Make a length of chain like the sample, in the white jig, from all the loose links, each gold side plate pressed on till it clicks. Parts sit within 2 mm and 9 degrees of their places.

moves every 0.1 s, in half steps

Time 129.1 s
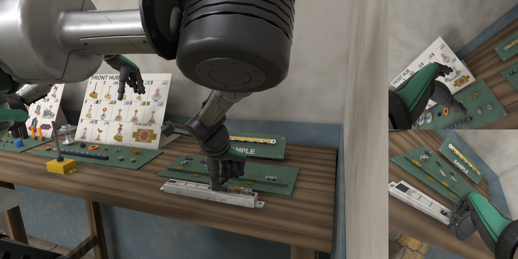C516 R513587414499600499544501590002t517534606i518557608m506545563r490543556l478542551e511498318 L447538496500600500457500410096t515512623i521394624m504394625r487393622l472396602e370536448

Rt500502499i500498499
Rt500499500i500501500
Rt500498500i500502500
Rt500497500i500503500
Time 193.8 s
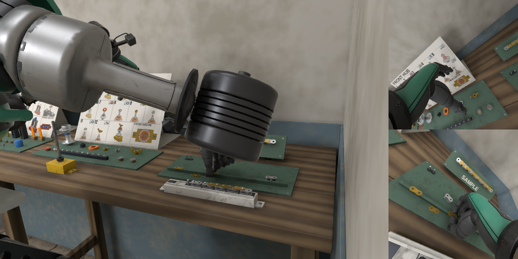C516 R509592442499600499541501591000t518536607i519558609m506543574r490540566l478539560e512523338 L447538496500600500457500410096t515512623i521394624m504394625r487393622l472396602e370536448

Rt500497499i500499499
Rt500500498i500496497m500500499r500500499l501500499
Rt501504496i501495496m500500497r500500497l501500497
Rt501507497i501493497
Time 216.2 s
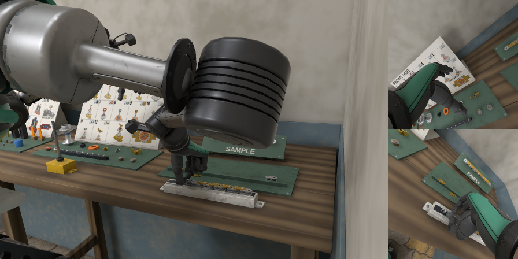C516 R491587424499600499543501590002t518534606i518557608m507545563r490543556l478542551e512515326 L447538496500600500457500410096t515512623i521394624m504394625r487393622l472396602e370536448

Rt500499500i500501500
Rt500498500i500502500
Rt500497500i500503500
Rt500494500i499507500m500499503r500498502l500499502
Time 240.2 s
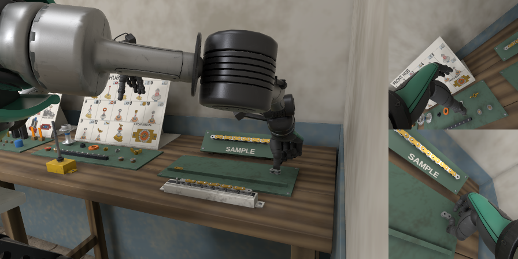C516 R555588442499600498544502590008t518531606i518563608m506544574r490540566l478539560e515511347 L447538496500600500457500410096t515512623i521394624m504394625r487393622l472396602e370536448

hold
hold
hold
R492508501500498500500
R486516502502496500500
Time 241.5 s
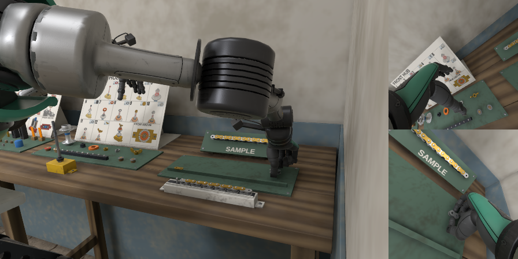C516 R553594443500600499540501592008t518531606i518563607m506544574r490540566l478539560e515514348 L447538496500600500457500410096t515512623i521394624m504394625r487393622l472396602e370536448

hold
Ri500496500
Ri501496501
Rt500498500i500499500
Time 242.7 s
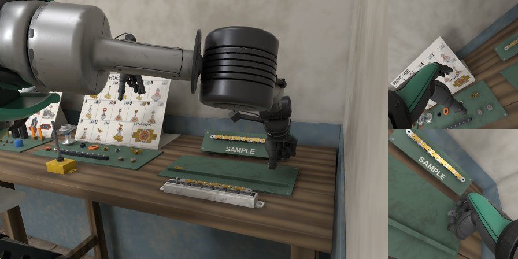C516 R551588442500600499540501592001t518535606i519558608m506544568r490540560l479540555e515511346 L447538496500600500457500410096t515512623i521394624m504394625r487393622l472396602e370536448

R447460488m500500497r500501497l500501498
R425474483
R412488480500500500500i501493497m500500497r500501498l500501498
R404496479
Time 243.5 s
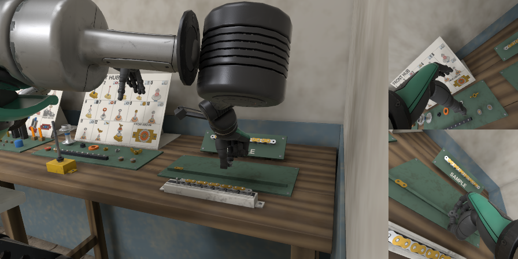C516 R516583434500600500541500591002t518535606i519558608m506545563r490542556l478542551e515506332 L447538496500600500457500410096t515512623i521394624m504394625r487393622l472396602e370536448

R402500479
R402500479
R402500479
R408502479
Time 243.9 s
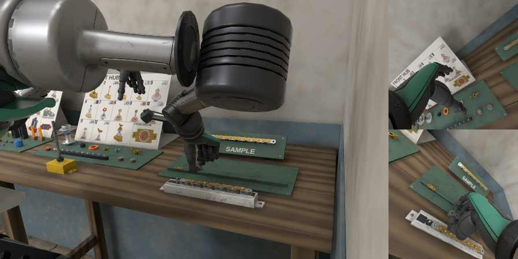C516 R497583430500600500541500591002t518535606i519558608m506545563r490543555l478542551e515507331 L447538496500600500457500410096t515512623i521394624m504394625r487393622l472396602e370536448

R416504480
R433504484
R455504489500502500500
R477504493
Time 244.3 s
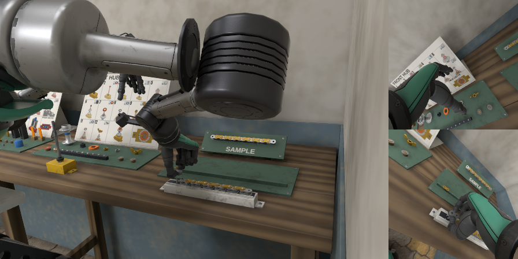C516 R485584427500600500542500591002t518535606i519558608m506545563r490543555l478542551e515509332 L447538496500600500457500410096t515512623i521394624m504394625r487393622l472396602e370536448

R490502497
hold
hold
R498502502
R494506501498502502500e503498512
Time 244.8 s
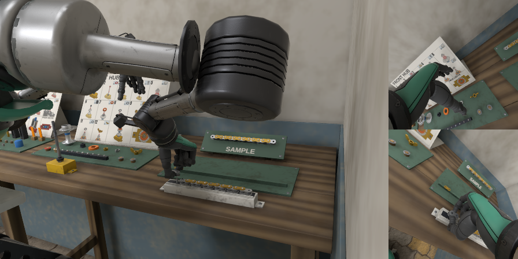C516 R484584427500600500542501591002t518535606i519558608m506545563r490543555l478542551e515510333 L447538496500600500457500410096t515512623i521394624m504394625r487393622l472396602e370536448

R492508501498504502500
R496508504
R498508502
R500510500
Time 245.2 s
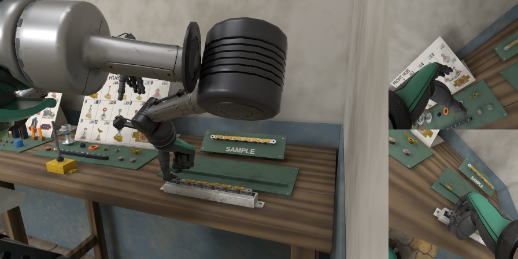C516 R483586427499600499543502590002t518535606i519558608m506545563r490543555l478542551e515510335 L447538496500600500457500410096t515512623i521394624m504394625r487393622l472396602e370536448

R500510498
R500512500
R500510502
R500508502
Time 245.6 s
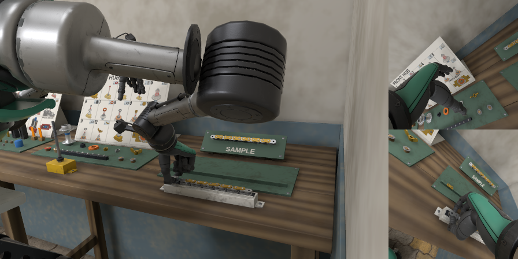C516 R483588427499600499543502590002t517535606i519558608m506545563r490543555l478542551e515511336 L447538496500600500457500410096t515512623i521394624m504394625r487393622l472396602e370536448

R500506500
R500504500t502507497i501493496
hold
hold
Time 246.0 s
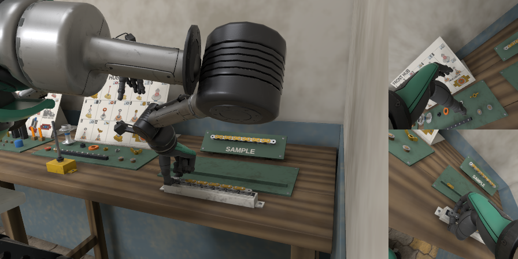C516 R483589427499600499543502590002t518535606i518558608m506545563r490543555l478542551e515511336 L447538496500600500457500410096t515512623i521394624m504394625r487393622l472396602e370536448

Rt501504499i501496498
Rt499500500i500499500
Rt499499500i500501500
Rt500498500i500502500
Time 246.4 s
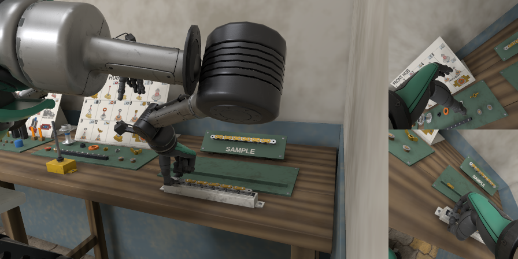C516 R483589427499600499543502590003t517533607i518559608m506545563r490543555l478542551e515511336 L447538496500600500457500410096t515512623i521394624m504394625r487393622l472396602e370536448

Rt500498499i500503500
hold
Rt500499500
Rt500501500i500502500
R500492500t500501500
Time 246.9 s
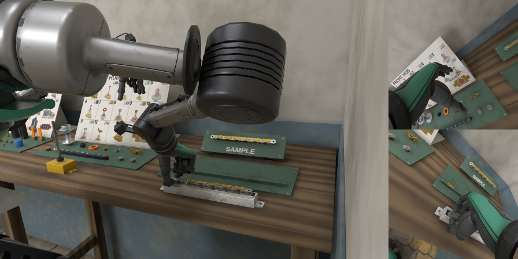C516 R483589427499600499543502590006t518532606i518561607m506545563r490543555l478542551e515511336 L447538496500600500457500410096t515512623i521394624m504394625r487393622l472396602e370536448

R500476500i499501501
R502468504m500499503r500499502l500499501
R501474512m500499506r501496504l501497503
R501488524t500499500r500499505l500499504
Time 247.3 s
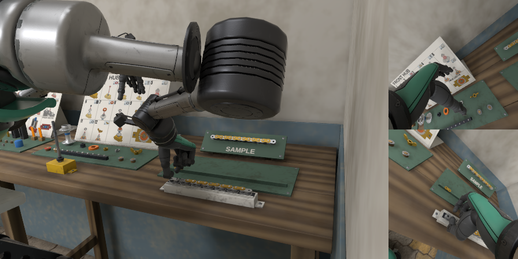C516 R483584429499600499543502590005t518532606i518562608m506544567r490541558l478540553e515510336 L447538496500600500457500410096t515512623i521394624m504394625r487393622l472396602e370536448

R505496545i500500499m500500506r500499503l501499503
R509500563500498500500m500500506r500500506l501499506
R510502576
R511506578500498500500r500500505
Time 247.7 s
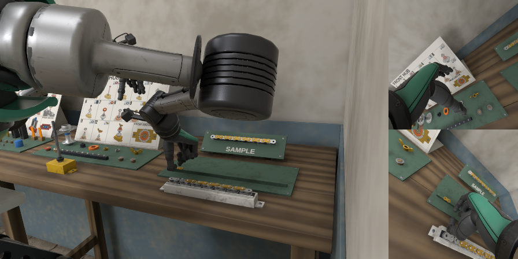C516 R485585441499600498542502591006t518532606i518562608m506543573r490540565l479539559e515513345 L447538496500600500457500410096t515512623i521394624m504394625r487393622l472396602e370536448

R510510574500498500500r500500502
R507512559m500500501
R503514541502498500500e494506536
R501514522
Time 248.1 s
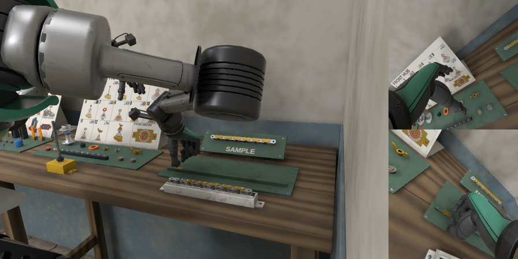C516 R486587452499600498541502591006t518532606i518562608m506543574r490540566l479539559e513516355 L447538496500600500457500410096t515512623i521394624m504394625r487393622l472396602e370536448

hold
R500502500
hold
hold
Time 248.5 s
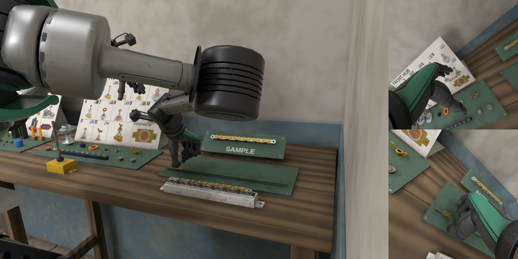C516 R486588453499600499541502591006t518532606i518562608m506543574r490540566l479539559e513516356 L447538496500600500457500410096t515512623i521394624m504394625r487393622l472396602e370536448

R494504503
R489510505500498498500
R489514505
R494514503
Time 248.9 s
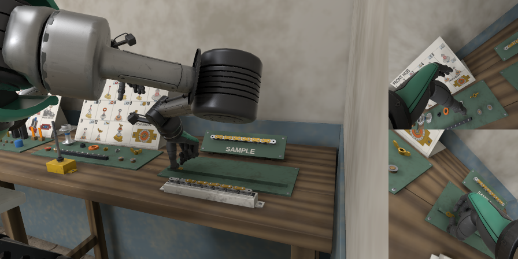C516 R485590454500600499540501592006t518532606i518562608m506543574r490540566l479539559e513517358 L447538496500600500457500410096t515512623i521394624m504394625r487393622l472396602e370536448

R496512502
R498508500
hold
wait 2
Rt500505500i501495500
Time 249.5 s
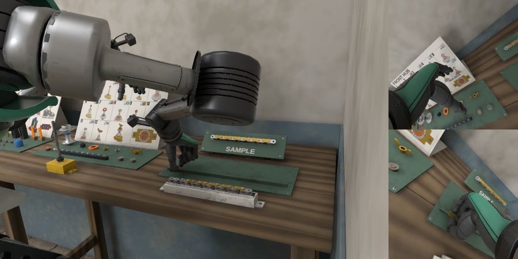C516 R485592454499600499540501592006t518532606i518562608m506543574r490540566l479539559e512518358 L447538496500600500457500410096t515512623i521394624m504394625r487393622l472396602e370536448

hold
hold
Ri500495500
Rt500498499i500498499
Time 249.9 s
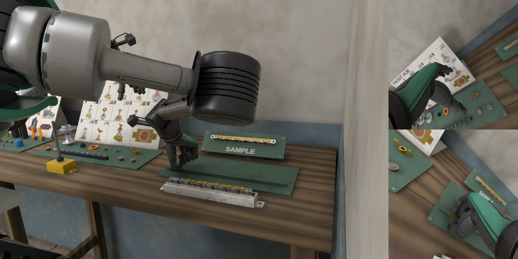C516 R485591454499600499540501592000t518535606i519558608m506543574r490540566l479539559e512518358 L447538496500600500457500410096t515512623i521394624m504394625r487393622l472396602e370536448

Rt500501498i500496498m500500498r500500498l500501499
Rt501505497i501495496m500500497r500500497l501500497
Rt501506497m500500497
R498492500t501507497i501494497m500500497r500500497l501500497
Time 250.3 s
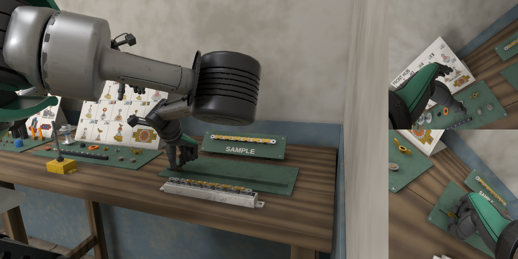C516 R485592454499600499540501592001t518534606i519557607m506543572r490540563l479539557e512518358 L447538496500600500457500410096t515512623i521394624m504394625r487393622l472396602e370536448

R498478500m500500497r500500497
R501464494t500508497m500500497l500500498
R504458484i501493497m500500497r500500497l500500498
R506466468
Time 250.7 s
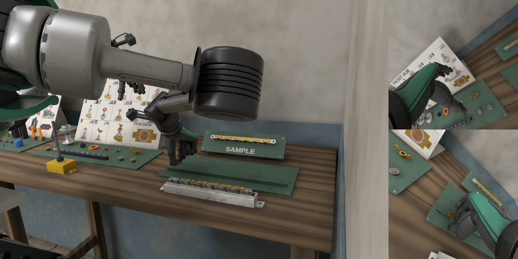C516 R485586453500600499540501592001t518535607i518557608m507543568r490540560l479539554e513516356 L447538496500600500457500410096t515512623i521394624m504394625r487393622l472396602e370536448

R508480449m500500497r500501497l500501498
R510494429
R514500413m500500497l500501498
R514502411m500501498r499501498
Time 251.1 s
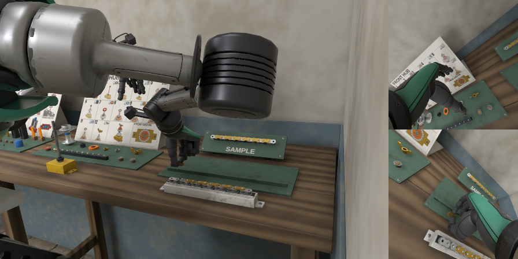C516 R487583440500600499540501592000t518535607i518557608m507543565r490541558l479540552e515512343 L447538496500600500457500410096t515512623i521394624m504394625r487393622l472396602e370536448

R511504417
R507506436
R505506456m500501499r500502499l500501500
R505504476
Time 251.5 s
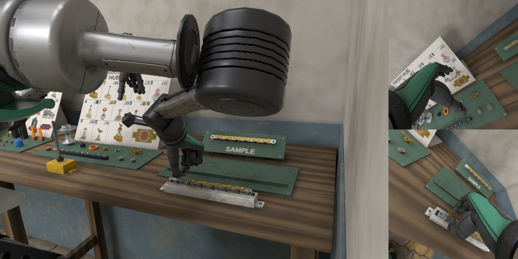C516 R489584426499600499540501592001t517535607i518557608m507545563r490542556l478541551e514508331 L447538496500600500457500410096t515512623i521394624m504394625r487393622l472396602e370536448

hold
R500500498
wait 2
R496500502500498500500
R494502503500496500500
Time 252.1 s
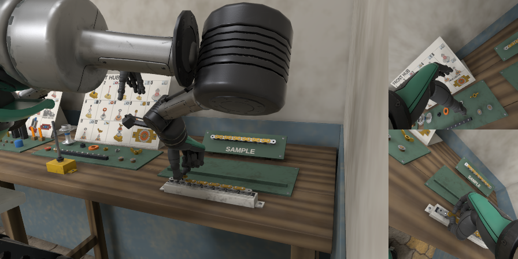C516 R489584425499600499540501592001t517535607i518557608m507545563r490543556l478541551e514507329 L447538496500600500457500410096t515512623i521394624m504394625r487393622l472396602e370536448

R489504505500494500500
R490504503500494502500
R494504501500494502500
R498506500500498500500
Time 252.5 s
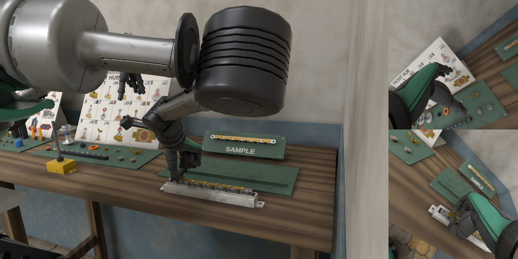C516 R487585426499600499536502593001t517535607i518557608m507545563r490543556l478541551e514508330 L447538496500600500457500410096t515512623i521394624m504394625r487393622l472396602e370536448

R500508500500504500500
R500508500500510500500
R500504500500510500500
R500502500
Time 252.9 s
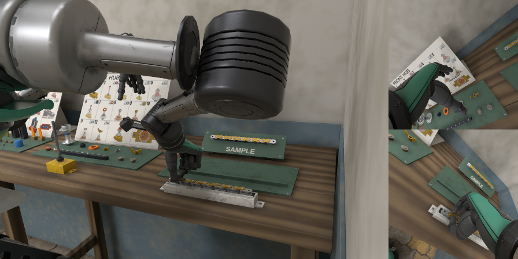C516 R487586426499600499540502592001t517535606i518557608m507545563r490543556l478541551e514509331 L447538496500600500457500410096t515512623i521394624m504394625r487393622l472396602e370536448

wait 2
Rt501504498i501496498
Rt500501500i500499500
Rt500499500i500501500
Rt500498500i500502500
Rt500497500i500503500
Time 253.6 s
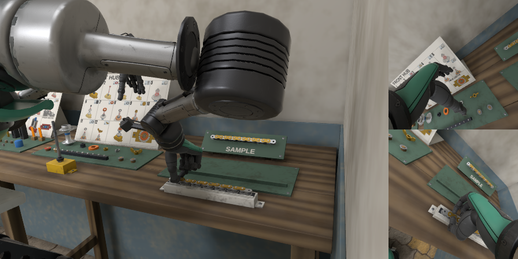C516 R487587426499600499541502591002t517534606i518558608m507545563r490543556l478541551e514509331 L447538496500600500457500410096t515512623i521394624m504394625r487393622l472396602e370536448

Rt500497500i499504500m500500501r500500501
Rt500499500m500499505r500499502l500499504
Rm500499506r500498506l500499503
R500494500m500500506r500499503l501498506
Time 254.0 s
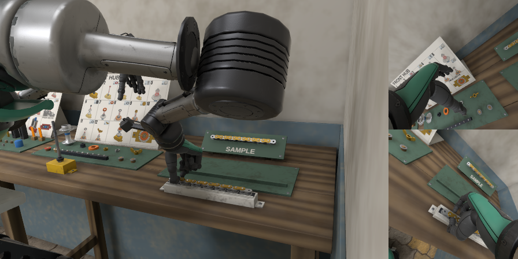C516 R487587426499600499541502591006t517532606i518561608m507544567r490542558l478540554e514509331 L447538496500600500457500410096t515512623i521394624m504394625r487393622l472396602e370536448

R502488498m500500506r500498506l501499504
R502484496500502500500m500499505r500499505l501499504
hold
Rr500500502
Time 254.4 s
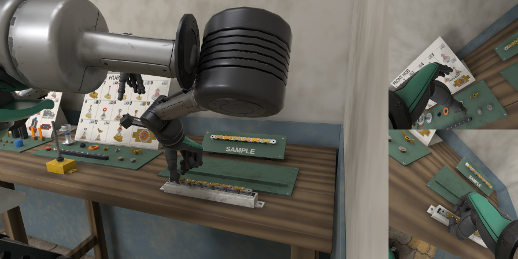C516 R487585425499600499542502591005t517532606i518562608m507543573r490540565l479539559e514508330 L447538496500600500457500410096t515512623i521394624m504394625r487393622l472396602e370536448

Rm500500501r500500501l500500501
hold
Rt500502500i500497499
R498500500t501505500i501494499
R498502500
Rt500503500i500495500
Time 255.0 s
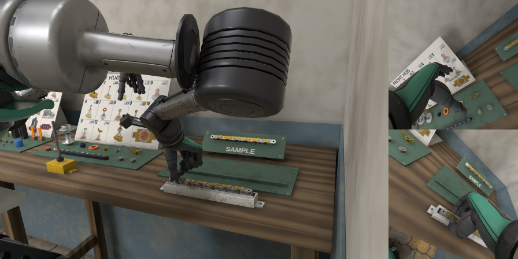C516 R487585425499600499542502591000t518536606i519557608m507543574r490540566l479539560e514508331 L447538496500600500457500410096t515512623i521394624m504394625r487393622l472396602e370536448

R498504502i501495500
Rt500501500
R498504500t500502500i501496500
R500510500t500503500i500498500
